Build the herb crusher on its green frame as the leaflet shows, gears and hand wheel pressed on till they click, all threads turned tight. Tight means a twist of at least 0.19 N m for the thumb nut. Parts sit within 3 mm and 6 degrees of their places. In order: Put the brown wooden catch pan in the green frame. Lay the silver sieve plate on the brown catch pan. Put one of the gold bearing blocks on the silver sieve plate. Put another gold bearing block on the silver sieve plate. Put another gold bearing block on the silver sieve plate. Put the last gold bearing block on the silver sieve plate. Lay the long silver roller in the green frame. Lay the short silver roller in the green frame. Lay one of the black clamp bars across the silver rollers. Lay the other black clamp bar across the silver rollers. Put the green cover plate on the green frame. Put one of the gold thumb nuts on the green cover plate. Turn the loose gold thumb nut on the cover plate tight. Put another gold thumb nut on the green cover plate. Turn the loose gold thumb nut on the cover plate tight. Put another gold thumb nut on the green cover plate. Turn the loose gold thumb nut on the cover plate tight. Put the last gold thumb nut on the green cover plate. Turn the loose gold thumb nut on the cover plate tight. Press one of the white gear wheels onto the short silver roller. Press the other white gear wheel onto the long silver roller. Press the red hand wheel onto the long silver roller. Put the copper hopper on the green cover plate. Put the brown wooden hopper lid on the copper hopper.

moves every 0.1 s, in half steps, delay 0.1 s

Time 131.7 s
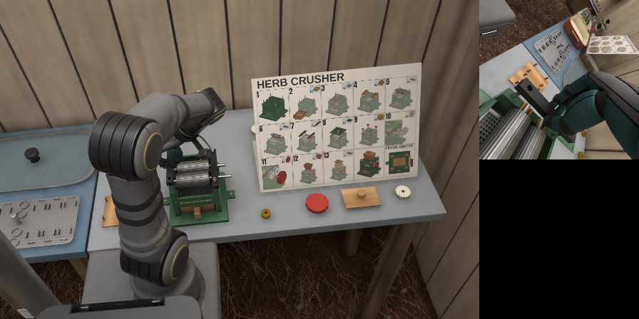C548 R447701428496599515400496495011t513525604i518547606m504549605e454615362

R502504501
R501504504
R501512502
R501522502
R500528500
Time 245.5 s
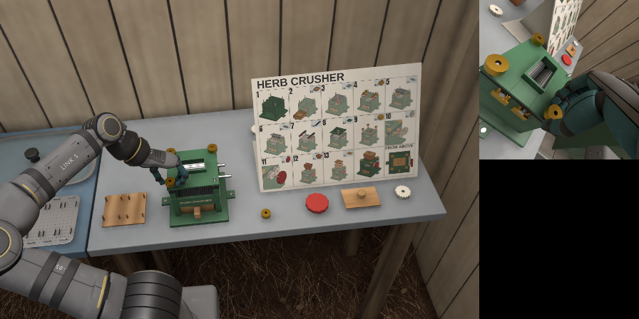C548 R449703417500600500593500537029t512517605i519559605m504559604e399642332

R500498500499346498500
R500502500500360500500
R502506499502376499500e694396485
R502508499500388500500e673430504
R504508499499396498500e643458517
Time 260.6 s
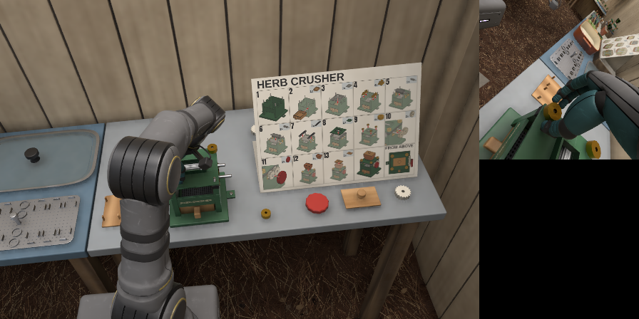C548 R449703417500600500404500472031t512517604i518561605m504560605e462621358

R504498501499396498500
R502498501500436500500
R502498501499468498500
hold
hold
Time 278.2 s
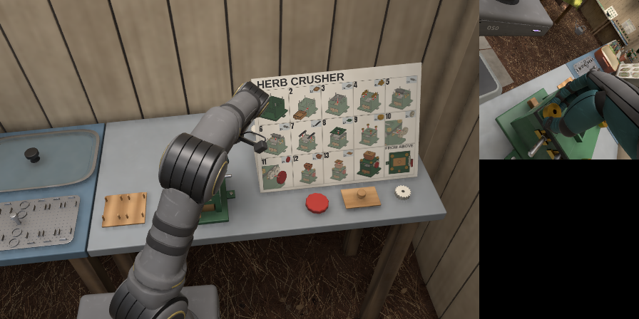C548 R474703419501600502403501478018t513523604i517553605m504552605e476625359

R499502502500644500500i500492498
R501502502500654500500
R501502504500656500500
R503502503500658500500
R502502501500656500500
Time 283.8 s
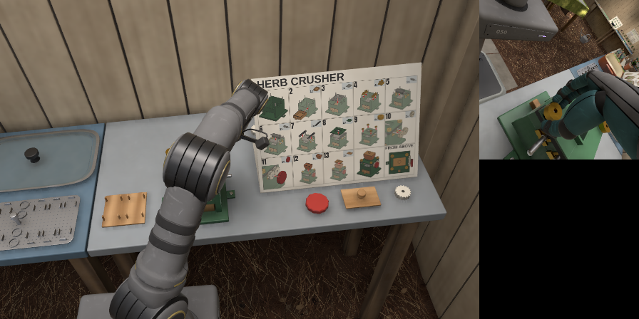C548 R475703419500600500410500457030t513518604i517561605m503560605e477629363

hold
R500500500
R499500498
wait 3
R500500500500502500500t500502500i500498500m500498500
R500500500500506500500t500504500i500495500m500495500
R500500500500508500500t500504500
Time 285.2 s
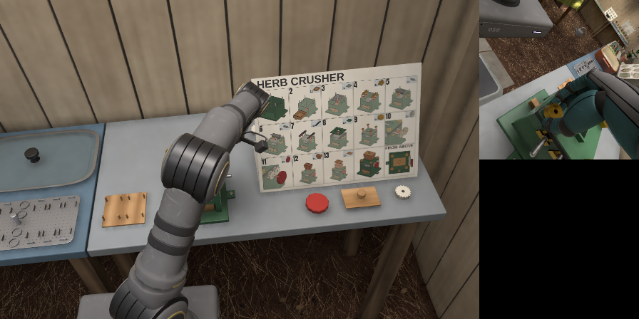C548 R475703419500600500405500468020t513520604i518554606m503553606e477627361

R500500500500596500500t501511498i500495499m500499499
R500498500500622500500t502517496i499491497m500497498
R500498500501640502500t502514497i499492498
R501498502501646502500t502511497i500494498
R501498502501648502500t502512497i500493498m501495498
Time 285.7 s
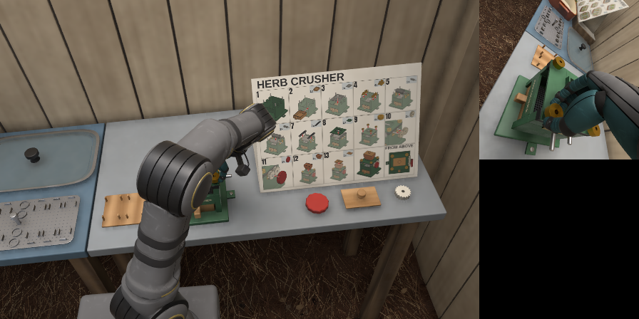C548 R474703419500600500412500548018t513523604i518553605m503553605e468619348

R501498502500648500500t502514496
R501498502500648500500i499492497
R502498499499644498500
R502498499502628499500
R502498499502612499500e426502470
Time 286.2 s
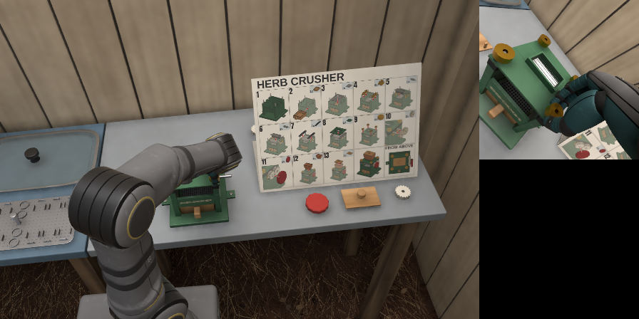C548 R474703419500600499496501600017t513525604i518554605m504554606e451614333

R501496502504598499500i499490497m500493497
R501494504502598499500
R501496502499604498500
R502498501498612499500
R502502501498626499500e308618576
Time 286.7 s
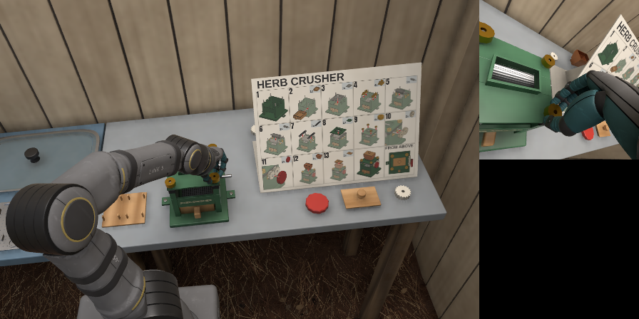C548 R474702419499600500563500577017t514525604i518554605m503554605e427620336

R502502499498638501500
R502502499500646500500
R502502499500648500500
R501502498499648498500
R501502498498644499500
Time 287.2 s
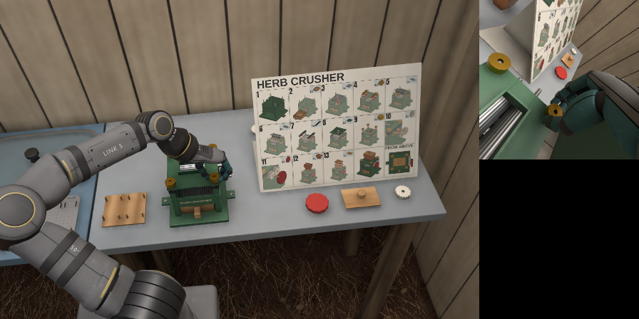C548 R475703420499600501599501488017t514525604i518553605m503554605e403647356

R501502498498628499500
R501502498498604501500
R499500498500564500500
R499500498501532502500
hold
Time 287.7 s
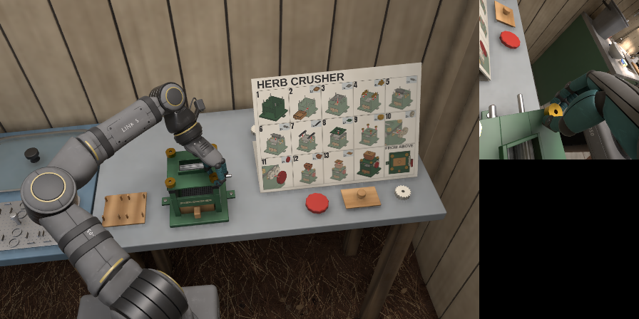C548 R475703419501600500570500429017t514524604i517553605m503553605e409656372

Rt499512496
hold
Ri500492497
Rt499506499i500496499m500497499
R499498498t501500500i500501500m500501500
R499498498500482500500t500499500
R500498500500456500500t500499500i500502500m500502500
R500498500500418500500t500498500i500502500m500502500
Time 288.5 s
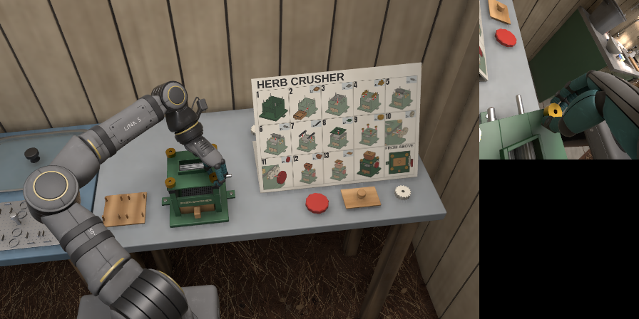C548 R475703419500600500575500434020t515522604i518555605m503555605e408655371

R498498501500382500500t500497500i500503500m500504500
R500498500500358500500t499495500i500506500m500505500
R499500498500346500500i500504500
R501500498499342498500t498498500m500503500
R499500498501342498500
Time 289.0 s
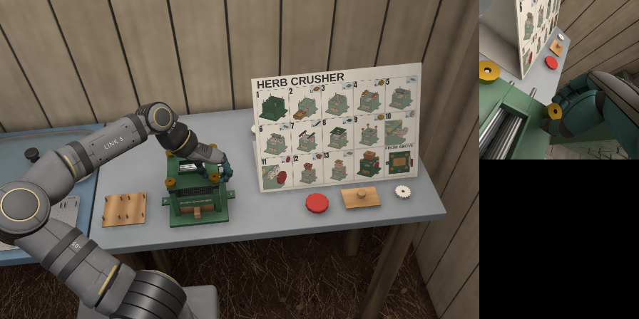C548 R475702419499600500600501510030t514518604i518560605m503560605e405639349

R499500498501352498500
R500502500502368499500
R502506499500382500500e681414443
R502510499500392500500
R503510497498398499500
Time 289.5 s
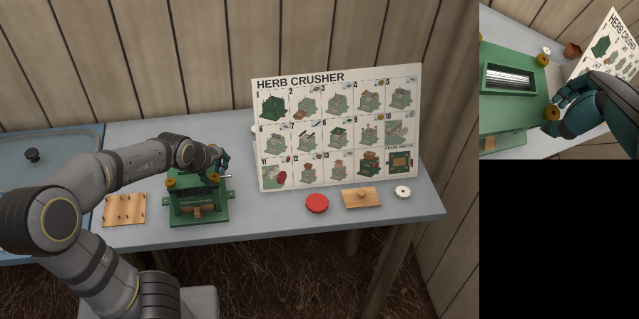C548 R474702419499600500547500588031t513518604i518561605m503561605e438616332

R504510499499400498500
R504506499499390498500
R503500503502372499500
R503498503502356499500
R503498503502346501500e595520578
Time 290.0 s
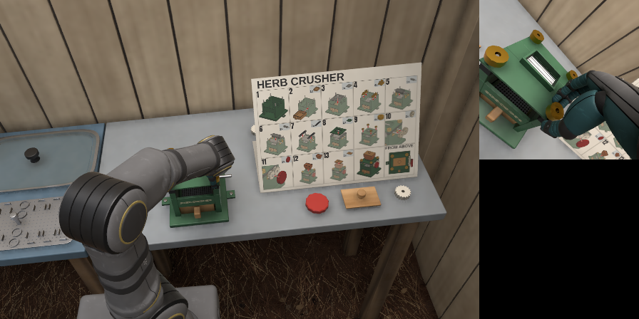C548 R474703419500600499471501596031t513518604i518561605m503561605e457615337

R504498501501344502500
R504498499501342502500
R503498497500342500500
R504500499500342500500
R504500501500354500500
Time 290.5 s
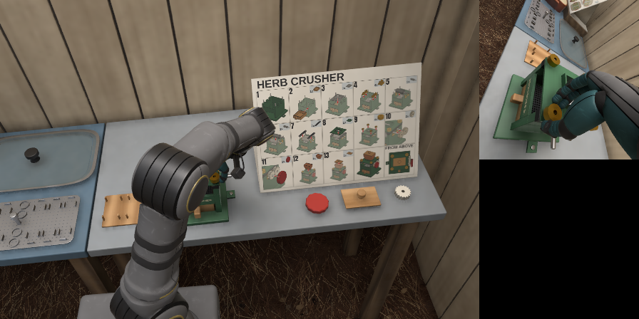C548 R474703419500600501401500517031t513518604i518561605m503561605e474623355

R504500501498376501500
R504498501499412498500
R502498499499450498500
R502498499
hold
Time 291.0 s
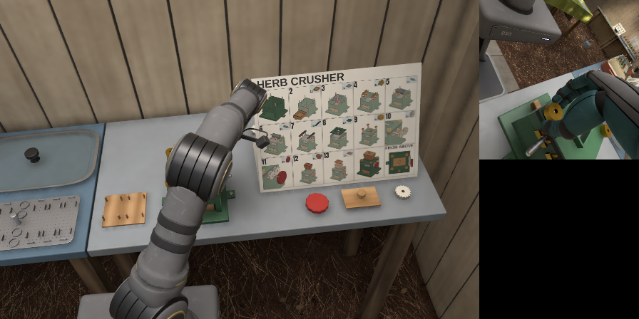C548 R475703419500600500414500449031t513518604i518561605m503561605e478630364

hold
hold
R500500500500502500500t500505500i500495500m500495500
R500500500500506500500
R500500500500508500500t500505500i500495500
R501500502500510500500t500504500i500495500m500495500
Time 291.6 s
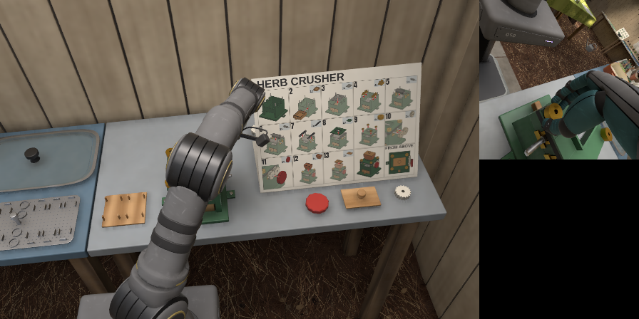C548 R475703419500600500414500450022t513522604i518556605m503556605e478629364

R501500502500512500500t500501500i500495500m500495500
R501500502500516500500t500499500i499500500
R500500500500536500500t500503499i500497499m500500499
R500500500500562500500t501509498i499494498m500499499
R500500500500598500500t501514496i500490497m500498498
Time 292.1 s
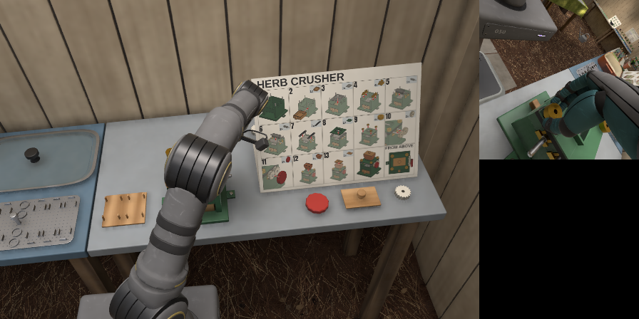C548 R475703419500600500404500473019t512523604i518554605m503554605e478628361

R500498500500626500500t502511497i500493498m500498499
R500498500500644500500
R500498500500650500500t503511498i499492498m500498500
R500498500500652500500t503513497m500497500
R500498500500654500500t504514496i499490497m500497499
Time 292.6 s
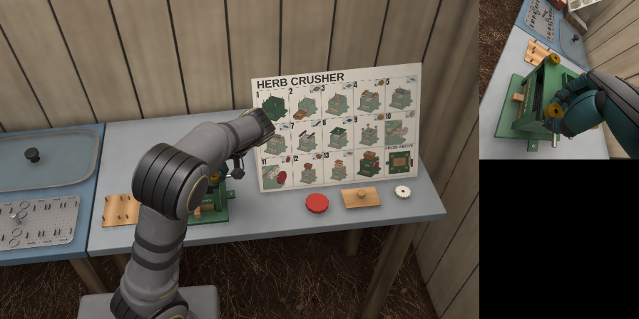C548 R475703419500600500419500558017t511523604i518554605m503553605e467618346

R500500500500654500500
R500500500500652500500t504514496
R500498500502638499500e410494444
R500496500502624499500e405504468
R501494502504614499500
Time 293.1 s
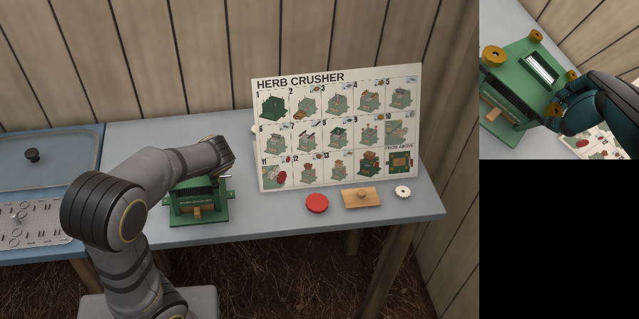C548 R475703419499600499508501600017t512525604i518555606m503553605e448615333

R499494502502614499500e337540522
R499496502501620498500
R501502502498630499500
R501506502498640499500
R501506502498648501500
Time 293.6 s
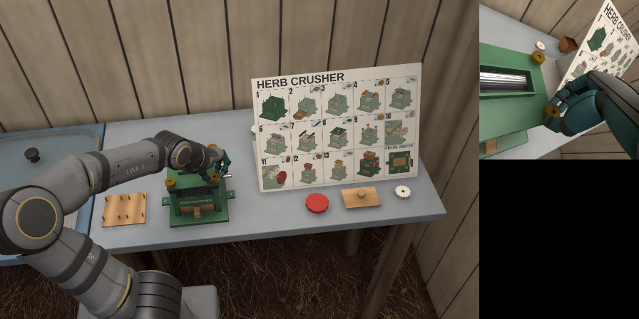C548 R475702419499600501581500559017t512524604i518554606m503553604e411631342

R501506502498652501500
R502506501498654501500
R502506501496654499500e518582622
R502504501496640499500
R502504501496618499500e555522592
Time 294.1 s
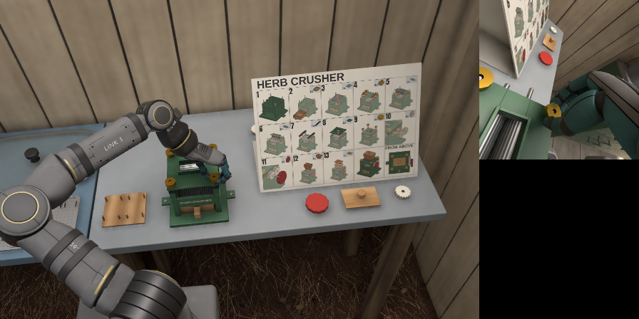C548 R475703419500600501591501458017t512524604i518554605m503553604e403655365

R502504499498582501500
hold
R500502500498518501500
hold
hold
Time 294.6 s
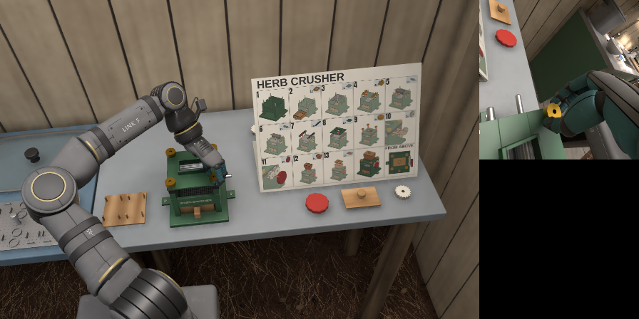C548 R475703419501600500570500428017t512524604i518553605m503552604e409656372

hold
Rt503510498i499493498m500499500
R502500501501494502500t501502500i500498500m500499500
R501500502501472502500t500499500i500501500m500501500
R501500502501442502500t500499500i500502500m500502500
R498500501498406501500t500499500i500502500m500503500
R498500501498380501500t500498500i500502500m500503500
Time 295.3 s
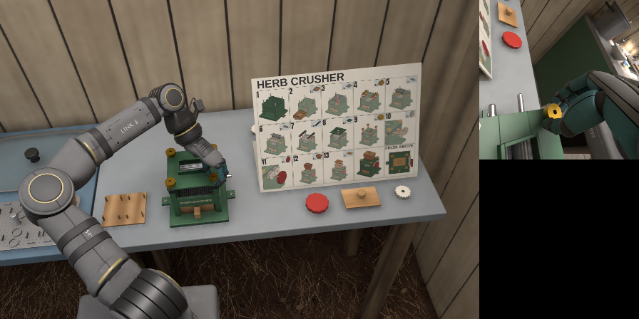C548 R475703419500600501581501442021t512521604i518555605m503554604e405654367

R498500501499364498500t500495500i500506500m500505500
R500498500499356498500t501496500i500505500m500505501
R499498498499354498500t501498500
R499498498500354500500
R499500498502358499500m501501500
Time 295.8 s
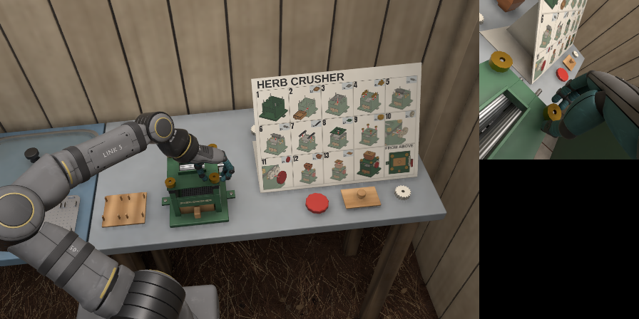C548 R475702419500600500594501533030t512518604i518561606m503560605e409633344

R500502500502362499500
R502506499502372499500e700410437
R502510499499386498500
R504512499498394499500
R504510499498392499500
